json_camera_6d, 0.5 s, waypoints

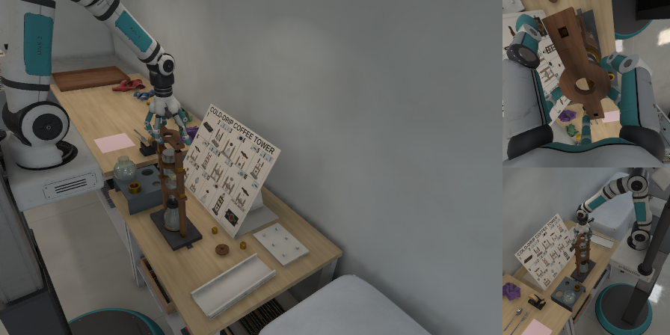R -299 -118 1200, -5 84 54, -82 -35 46, 146, tips 0 -101 141, 43 -14 147, 26 37 147, -57 77 144, -47 -16 148. Base. Camera 1012, 6 -84 -54
{"arm": {"position": [-0.299, -0.118, 1.200], "rotation": [-0.573, 0.420, -0.704, -0.818, -0.345, 0.460], "gripper": 0.146, "thumb": [0.000, -0.101, 0.141], "index": [0.043, -0.014, 0.147], "middle": [0.026, 0.037, 0.147], "ring": [-0.057, 0.077, 0.144], "little": [-0.047, -0.016, 0.148]}, "base": [0.000, 0.000, 0.000]}

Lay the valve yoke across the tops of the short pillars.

{"arm": {"position": [-0.300, -0.104, 1.209], "rotation": [-0.573, 0.420, -0.704, -0.818, -0.345, 0.460], "gripper": 0.131, "thumb": [0.000, -0.101, 0.141], "index": [0.036, -0.010, 0.145], "middle": [0.022, 0.031, 0.146], "ring": [-0.057, 0.078, 0.143], "little": [-0.038, -0.013, 0.146]}, "base": [0.000, 0.000, 0.000]}
